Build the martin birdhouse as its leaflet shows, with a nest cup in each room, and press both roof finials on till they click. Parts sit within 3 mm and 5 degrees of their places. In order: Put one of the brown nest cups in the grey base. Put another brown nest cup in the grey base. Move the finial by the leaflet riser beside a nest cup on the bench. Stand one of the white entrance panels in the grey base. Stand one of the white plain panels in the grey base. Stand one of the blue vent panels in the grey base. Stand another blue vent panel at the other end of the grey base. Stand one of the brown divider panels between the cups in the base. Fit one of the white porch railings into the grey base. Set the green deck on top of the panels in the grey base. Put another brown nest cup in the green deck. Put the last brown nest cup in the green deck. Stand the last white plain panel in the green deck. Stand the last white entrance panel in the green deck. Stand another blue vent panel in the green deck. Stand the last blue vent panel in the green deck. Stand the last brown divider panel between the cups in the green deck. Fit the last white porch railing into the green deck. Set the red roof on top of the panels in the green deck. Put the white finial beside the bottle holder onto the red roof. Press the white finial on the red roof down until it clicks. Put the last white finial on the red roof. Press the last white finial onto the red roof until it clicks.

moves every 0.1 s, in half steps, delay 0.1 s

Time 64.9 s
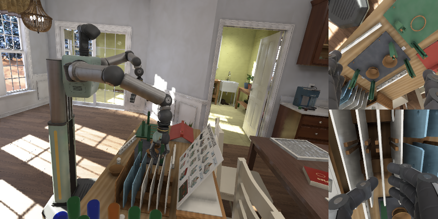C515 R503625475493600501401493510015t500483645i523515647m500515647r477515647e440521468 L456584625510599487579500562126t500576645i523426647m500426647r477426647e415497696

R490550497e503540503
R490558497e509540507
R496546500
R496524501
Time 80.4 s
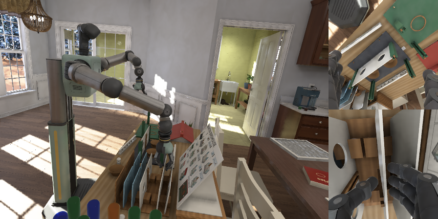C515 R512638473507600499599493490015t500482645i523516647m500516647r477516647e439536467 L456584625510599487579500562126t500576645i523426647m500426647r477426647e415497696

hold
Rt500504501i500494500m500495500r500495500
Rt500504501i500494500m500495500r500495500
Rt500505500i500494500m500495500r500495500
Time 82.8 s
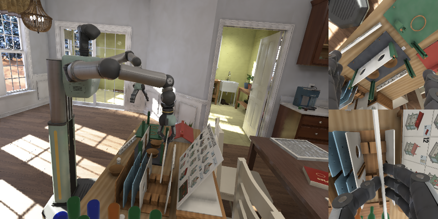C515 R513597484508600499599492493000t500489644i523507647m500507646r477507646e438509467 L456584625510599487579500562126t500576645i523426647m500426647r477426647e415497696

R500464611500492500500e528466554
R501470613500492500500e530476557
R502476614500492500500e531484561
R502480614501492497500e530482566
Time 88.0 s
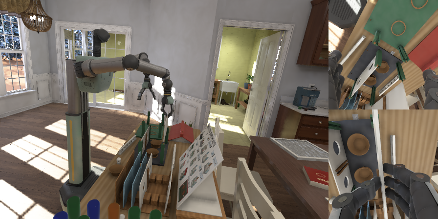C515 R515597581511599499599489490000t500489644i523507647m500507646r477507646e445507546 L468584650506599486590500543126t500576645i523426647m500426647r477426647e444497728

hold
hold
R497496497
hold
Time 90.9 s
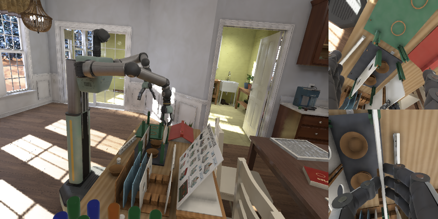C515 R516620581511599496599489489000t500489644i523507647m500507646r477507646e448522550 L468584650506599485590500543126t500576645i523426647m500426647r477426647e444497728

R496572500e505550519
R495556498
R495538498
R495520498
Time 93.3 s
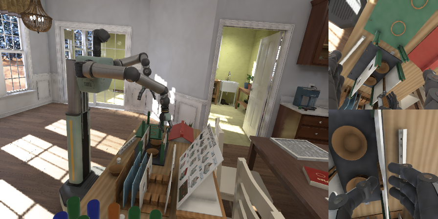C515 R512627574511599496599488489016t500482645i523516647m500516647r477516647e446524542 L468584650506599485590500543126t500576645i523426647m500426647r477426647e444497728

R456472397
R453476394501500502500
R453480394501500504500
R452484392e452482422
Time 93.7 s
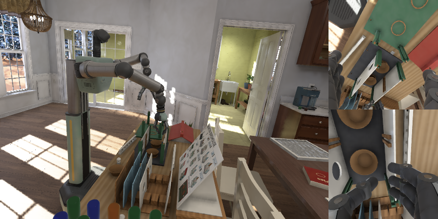C515 R502622551510599497599489489016t500482645i523516647m500516647r477516647e437517521 L468584650507599485590500543126t500576645i523426647m500426647r477426647e444498728

R453484394501500502500e450484429
R453486394501500502500e448488434
R450488393e440508430
R451490395501500502500
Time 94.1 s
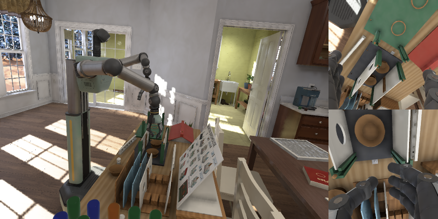C515 R492619529510600498599490490016t500482645i523516647m500516647r477516647e424515505 L468584650506599485590500543126t500576645i523426647m500426647r477426647e444497728

R452492392501500504500
R453492394
R453494396499498503500
R451500396e448518464
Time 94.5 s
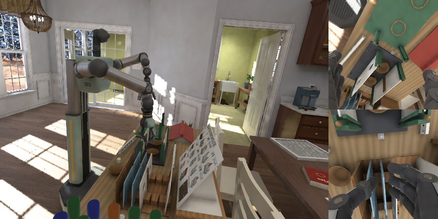C515 R482618505508600499599492490016t500482645i523516647m500516647r477516647e410516493 L468584649506599486590500543126t500576645i523426647m500426647r477426647e444497728

R455504401501500502500e452518469
R461510416e467512480
R472518440
R485524471498500501500
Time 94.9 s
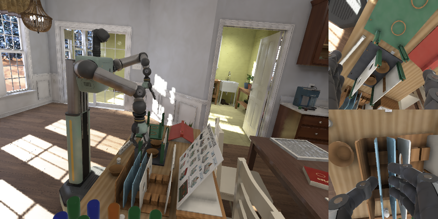C515 R474621487507600500599493490016t500482645i523516647m500516647r477516647e401520488 L468584649507599486590500543126t500576645i523426647m500426647r477426647e444497728

R493522494
hold
hold
R499496503
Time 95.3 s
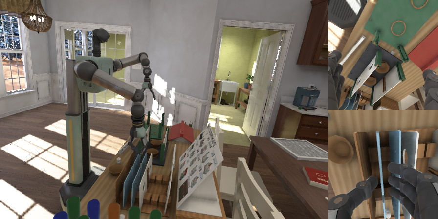C515 R473624486507600499599493490016t500482645i523516647m500516647r477516647e401521488 L468584649506599486590500543126t500576645i523426647m500426647r477426647e444497728

hold
hold
hold
R500498504
hold
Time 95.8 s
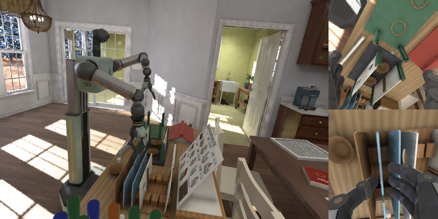C515 R473624486507600499599493490016t500482645i523516647m500516647r477516647e401521488 L468584649507599486590500543126t500576645i523426647m500426647r477426647e444497728

R500496504
hold
hold
R494528502
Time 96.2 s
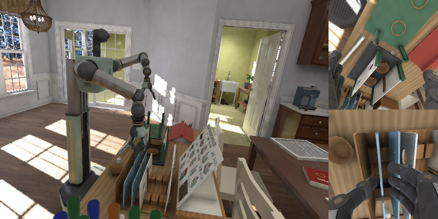C515 R473624486507600499599493490016t500482645i523516647m500516647r477516647e401521488 L468584649507599486590500543126t500576645i523426647m500426647r477426647e444497728

R492556503
R492562503
R497548503
R496528501
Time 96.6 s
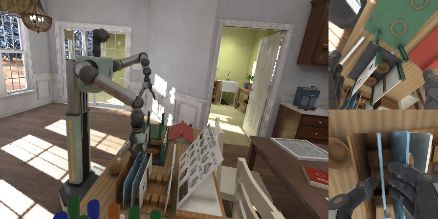C515 R473636487506600499599494490016t500482645i523516647m500516647r477516647e404526489 L468584649506599486590500543126t500576645i523426647m500426647r477426647e444497728

hold
hold
hold
Rt500502500i500498500m500498500r500498500
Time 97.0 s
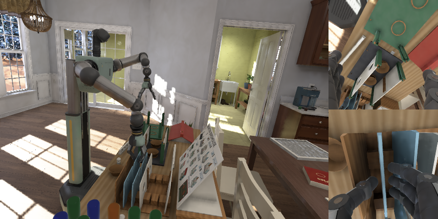C515 R472638487507600499599493490016t500482645i523516647m500516647r477516647e404527489 L468584649507599486590500543126t500576645i523426647m500426647r477426647e444497728

R499498503t500505500i500494500m500495500r500495500
Rt500505500m500495500r500495500
Rt500505500i500494500m500495500r500494500
Rt500505500i500494500m500494500r500494500
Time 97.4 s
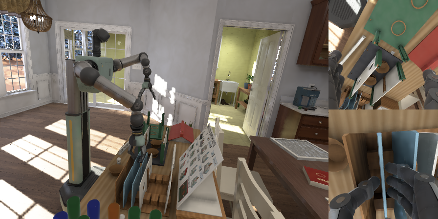C515 R473638487507600499599493490007t500487645i523511647m500511647r477511647e404527489 L468584649506599486590500543126t500576645i523426647m500426647r477426647e444497728

Rt500505500i500494500m500495500r500494500
Rt500501500i500499500m500494500r500494500
Rt500510495i500495497m500495497r500495497
Rt500520489i500490495m500491495r500491495
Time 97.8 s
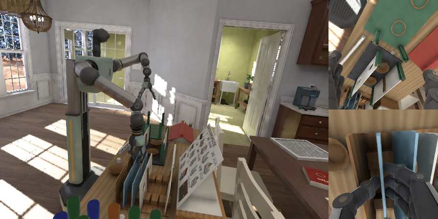C515 R473638487507600499599493490002t500487646i523508647m500507647r477507648e404527489 L468584649507599486590500543126t500576645i523426647m500426647r477426647e444497728

Rt500528483i500486493m500488493r500487493
Rt500526485m500487494
Ri500486493
hold
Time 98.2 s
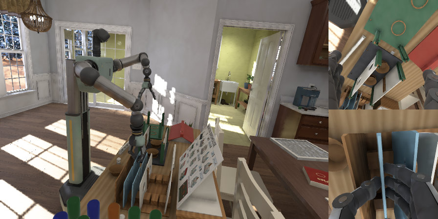C515 R473638487507600499599493490000t500490644i523508646m500508646r477507647e404527489 L468584649506599486590500543126t500576645i523426647m500426647r477426647e444497728

Rm500487494
hold
R499492503
R499468503
R498442501
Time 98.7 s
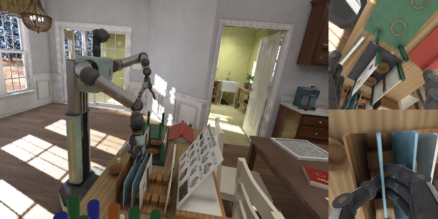C515 R473635487507600499599493490000t500490644i523508646m500507646r477507647e403526489 L468584649506599486590500543126t500576645i523426647m500426647r477426647e444497728

R498420501
R499408503
R499406503
R500408506501498502500
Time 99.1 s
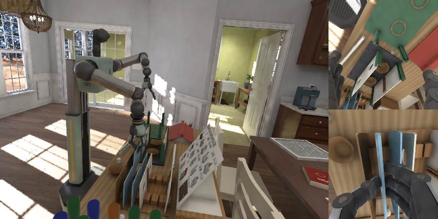C515 R473617487507600499599493490000t500490644i523508646m500508646r477507647e398520487 L468584649507599486590500543126t500576645i523426647m500426647r477426647e444497728

R505410526501490502500e505462507
R510416552501482502500e513458512
R514426580499474503500
R519438599501468502500
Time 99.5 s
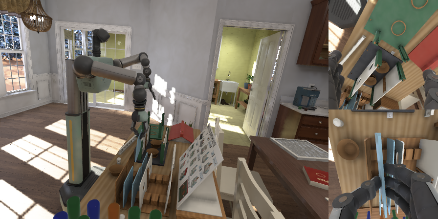C515 R475599497507600500600493503000t500490644i523508646m500508646r477507647e399512488 L468584649506599486590500543126t500576645i523426647m500426647r477426647e444497728

R522452607501464502500e541460532
R522458611501462502500e546454538
R522462613501460502500e549462542
R520468612503458501500i500486494r500486493e550472543
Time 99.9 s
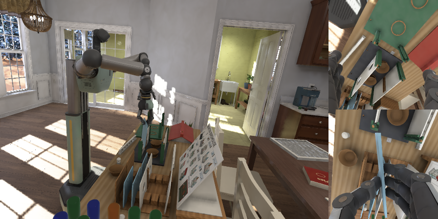C515 R480590520505600502595494531000t500490644i523508646m500508646r477507647e408503496 L468584649507599486590500543126t500576645i523426647m500426647r477426647e444497728

R521474616503456501500e551476547
R522476613502456499500e553478553
R523478615502456499500e553480557
R522480618504454499500e555484563
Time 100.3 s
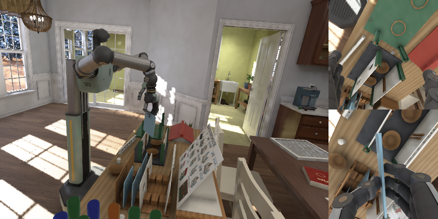C515 R485585545504600504579494560000t500490644i523508647m500508646r477507646e420498507 L468584649507599486590500543126t500576645i523426647m500426647r477426647e444497728

R521484616504454499500e552484566
R522486618504454499500
R520490614502456499500
R521494616503458497500
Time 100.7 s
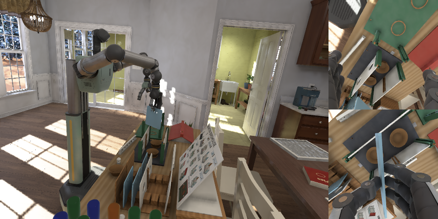C515 R491582570503600507554493584000t500490644i523508647m500508646r477507646e431495522 L468584650507599486590500543126t500576645i523426647m500426647r477426647e444497728

R520498614503460497500
R521502616503460497500e543498593
R521510616503464497500e538502599
R519520610503468497500e533510596
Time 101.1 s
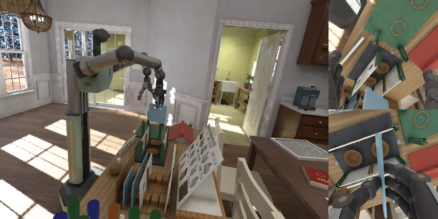C515 R496584595502600510527490596000t500490644i523508647m500508646r477507646e440495541 L468584650507599486590500543126t500576645i523426647m500426647r477426647e444497728

R517536592503472497500e532532582
R512550572503476497500e530548564
R506554538502486499500e520544537
R500544511
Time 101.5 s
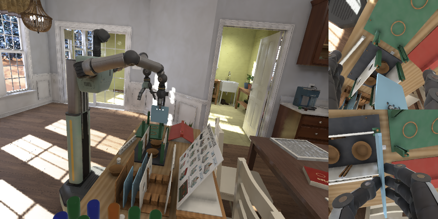C515 R500593611501599511510489599000t500490644i523508647m500508646r477507646e445502555 L468584650506599485590500543126t500576645i523426647m500426647r477426647e444497728

R497522497501500497500
hold
R497496497
R497498499
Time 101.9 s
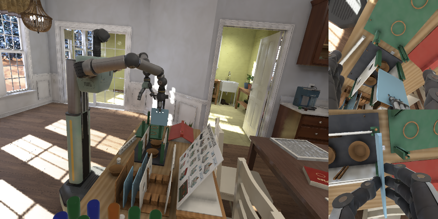C515 R500597611502599511510489599000t500490644i523508647m500508646r477507646e446504554 L468584650507599486590500543126t500576645i523426647m500426647r477426647e444497728

hold
hold
R497498497
R496500495
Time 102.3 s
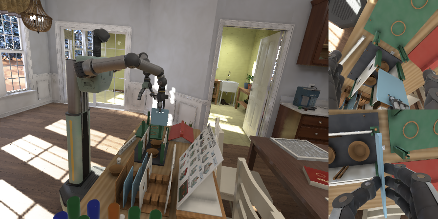C515 R500597611502599511510489599000t500490644i523508647m500508646r477507646e446504554 L468584650506599485590500543126t500576645i523426647m500426647r477426647e444497728

hold
R497498497
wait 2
R497500499
R496504500500498500500
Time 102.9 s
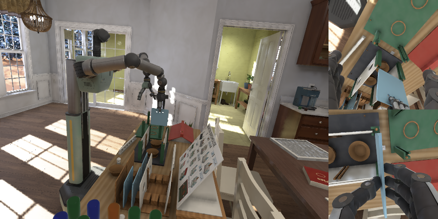C515 R500597611502599511510489599000t500490644i523508647m500508646r477507646e446504554 L468584650506599485590500543126t500576645i523426647m500426647r477426647e444497728

R494508500
R495510498
R495510498
R495510498
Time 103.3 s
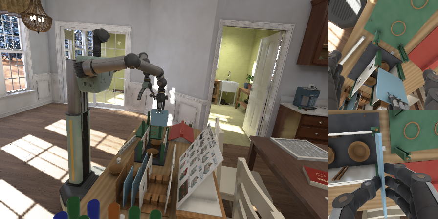C515 R499599611501599511509489599000t500490644i523508647m500508646r477507646e446505554 L468584650506599485590500543126t500576645i523426647m500426647r477426647e444497728

R497510499
R497510499
R497508499
R497502497499500498500
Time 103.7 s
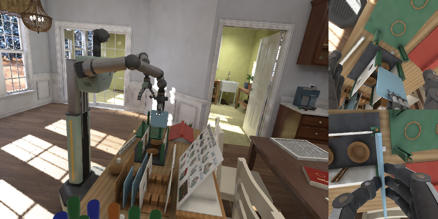C515 R499602611501599511509489599000t500490644i523508647m500508646r477507646e447507554 L468584650506599485590500543126t500576645i523426647m500426647r477426647e444497728

hold
R497498499
Rt500524487i500485493m500486493
R497510499
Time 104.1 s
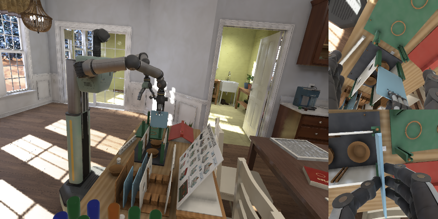C515 R499602611502599511509489599000t500490644i523508647m500508646r477507646e447507554 L468584650506599485590500543126t500576645i523426647m500426647r477426647e444497728

R497536499
R497564499
R497580499502500499500
R497586497e508550510
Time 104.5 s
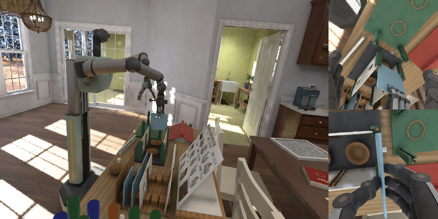C515 R499612611502599511509489599000t500490644i523508647m500507646r477507646e448515555 L468584650507599485590500543126t500576645i523426647m500426647r477426647e444497728

R497586497
R496576500
R496564500
R496548500
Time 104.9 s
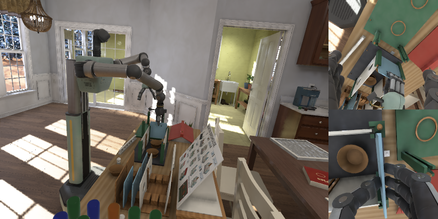C515 R500630611502599512509488599000t500490644i523508647m500507646r477507646e449525557 L468584650507599485590500543126t500576645i523426647m500426647r477426647e444497728

R496532500
R497516499
R497506499
hold
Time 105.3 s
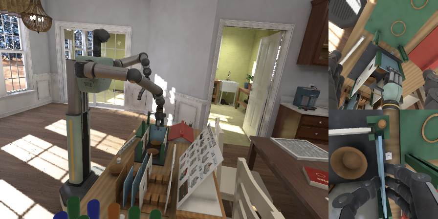C515 R500636611502599512509488599000t500490644i523508647m500507646r477507646e449528558 L468584650507599485590500543126t500576645i523426647m500426647r477426647e444497728

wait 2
R496498500t500514494i500492497m500492497r500492497
Rt500501500i500499500m500499500r500499500
R497496499t500499500i500501500m500501500r500501500
hold
R497496499t500500499i500501499m500501499r500501499
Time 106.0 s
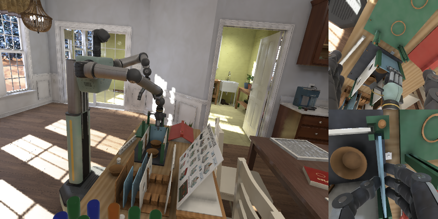C515 R500636611502599512509488599004t500487645i523509647m500509647r477509647e449528558 L468584650506599485590500543126t500576645i523426647m500426647r477426647e444497728

Rt500500499
Rt500496500i500505500m500505500r500505500
Rt500494500i500507500m500506500r500507500
Rt500493500i500506500
Rt500497500i500503500
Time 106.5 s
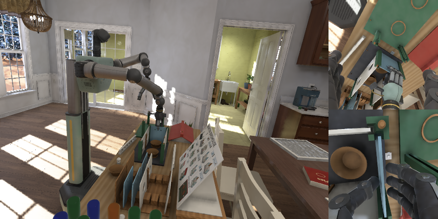C515 R500636611502599512509488599014t500483645i523515646m500514646r477514646e449528558 L468584650506599485590500543126t500576645i523426647m500426647r477426647e444497728

R497486497 L493498486500498500500
R497466497t500501500 L485500465500496500500
R495456481500504500500m500501500 L475500439500490500500
R492460450501514502500 L469498416500484500500
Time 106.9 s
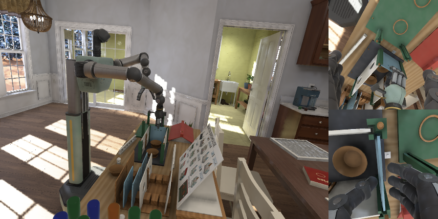C515 R499630610502599511510488599016t500482645i523516646m500515646r477516646e449525555 L466585643507599486588501547126t500576645i523426647m500426647r477426647e447496722

R488466415499524503500e488474432 L465500404498482501500e534486413
R485472388499530503500e480474416 L464500407498484501500e530490412
R484476380499536503500 L471498426498486501500e523498428
R483480378497542503500 L480498450e514500450
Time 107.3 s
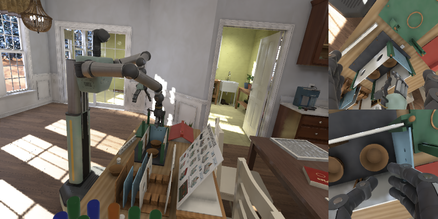C515 R497624588503599510532489594016t500482645i523516646m500516646r477516646e444519537 L459585624508599486582501557126t500576645i523426647m500426647r477426647e453494704

R483482378497546503500 L486500473500496500500
R484484380497548503500
R484486380497548503500 L497498499
R483486378497550503500e457496435
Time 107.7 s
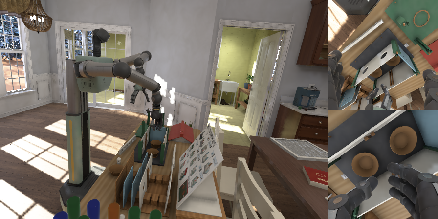C515 R493621561504600507563492577016t500482645i523516646m500516646r477516646e435518518 L458585620508599487581501559126t500576645i523426647m500426647r477426647e454494700

R482488377496552501500e454494438
R483490378496550501500e453500443
R482490377498552501500e453504447
R483492378498550501500e456504455
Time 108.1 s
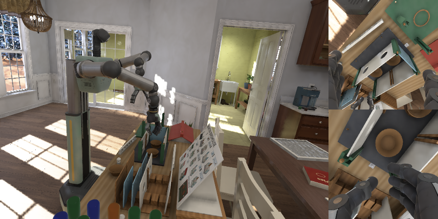C515 R490619535506600504588493547016t500482645i523516646m500516646r477516646e424518505 L458585620508599487581501559126t500576645i523426647m500426647r477426647e454494700

R482494377498550501500e458504460
R483494378497546499500
R482496381497542499500
R481500379497540499500
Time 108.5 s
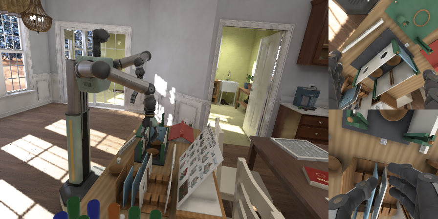C515 R486618507507600501599493514016t500482645i523516646m500516646r477516646e413519496 L458585620508599487581501559126t500576645i523426647m500426647r477426647e454494700

R483506389497536499500
R485510401497528499500e491510493
R490516431498518501500
R495524468498510501500
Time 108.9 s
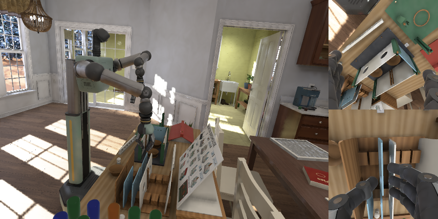C515 R483621486507600500599493492016t500482645i523516646m500516646r477516646e410521493 L458584620508599487581501559126t500576645i523426647m500426647r477426647e454493700

R495524493
R498508501499500498500
L497498503
hold
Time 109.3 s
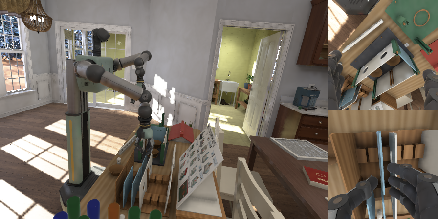C515 R483624485507600499599493491016t500482645i523516646m500516646r477516646e410523493 L458585620508599487581501559126t500576645i523426647m500426647r477426647e454493700

hold
hold
R500498504
R500496506 L500500504
R498496507
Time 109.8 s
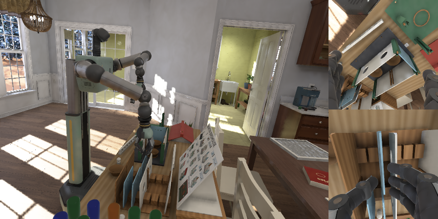C515 R483624485507600499599493491016t500482645i523516646m500516646r477516646e410523493 L458585620508599487581501559126t500576645i523426647m500426647r477426647e454493700

hold
L497498503
hold
hold
R496520501
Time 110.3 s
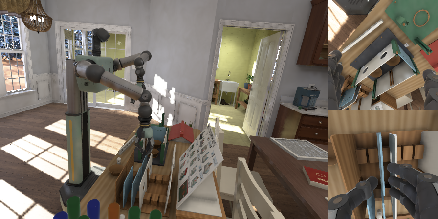C515 R483624485507600499599493491016t500482645i523516646m500516646r477516646e410523493 L458585621508599487581501559126t500576645i523426647m500426647r477426647e454493700

R497550503500502500500
R499560503
R499552503
R497530503
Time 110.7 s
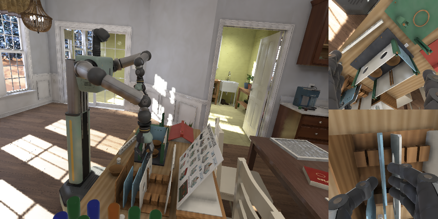C515 R483635485507600499599493490016t500482645i523516646m500516646r477516646e413529495 L458585621508599487581501559126t500576645i523426647m500426647r477426647e454493700

hold
hold
R499496503
hold
